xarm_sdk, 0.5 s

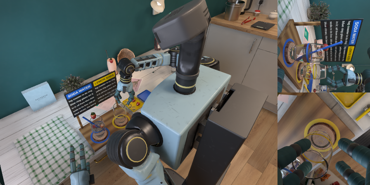R 427 -55 168, 8 12 -99, -77 -62 -14, 35, tips 18 -24 131, 19 27 131, -19 25 131, -19 -25 131. L 312 309 166, 86 -51 -7, 3 -8 100, 112, tips 19 66 131, 19 -66 131, -19 -66 131, -19 66 131. Base. Camera -126 384 823, 53 -54 -65, -73 -68 -4
right.set_servo_cartesian([426.9, -55.2, 167.8, -171.8, 2.5, -51.1])
right.set_gripper_position(266)
right.move_thumb(18.4, -24.3, 130.9)
right.move_index(18.6, 26.8, 131.4)
right.move_middle(-18.6, 25.0, 131.4)
right.move_ring(-18.6, -25.3, 131.2)
left.set_servo_cartesian([312.0, 308.9, 166.1, 93.9, -2.9, 59.2])
left.set_gripper_position(850)
left.move_thumb(18.6, 66.1, 131.1)
left.move_index(18.6, -66.1, 131.0)
left.move_middle(-18.6, -66.1, 131.0)
left.move_ring(-18.6, 66.1, 131.0)
base.move(0.0, 0.0, 0.0)

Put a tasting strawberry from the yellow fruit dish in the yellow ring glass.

right.set_servo_cartesian([434.7, -104.9, 144.4, -162.6, -2.0, -8.3])
right.set_gripper_position(227)
right.move_thumb(18.4, -23.5, 131.5)
right.move_index(18.6, 22.6, 131.5)
right.move_middle(-18.6, 23.5, 131.6)
right.move_ring(-18.6, -22.7, 131.4)
left.set_servo_cartesian([312.0, 308.7, 166.1, 93.9, -3.0, 59.2])
base.move(-0.2, -0.2, 0.0)
